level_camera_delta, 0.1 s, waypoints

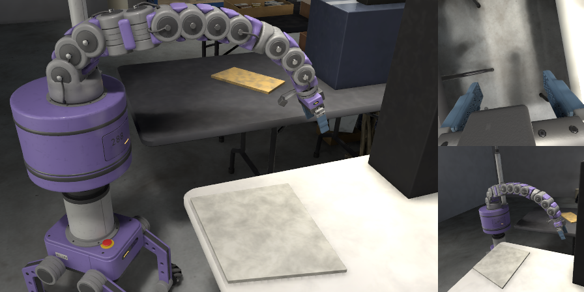R 348 700 1315, 38 92 12, 30 0 -95, 94. Base. Camera 780, 1 52 85, 100 -2 0

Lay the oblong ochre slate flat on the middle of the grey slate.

R499499499500500500500 B492510500
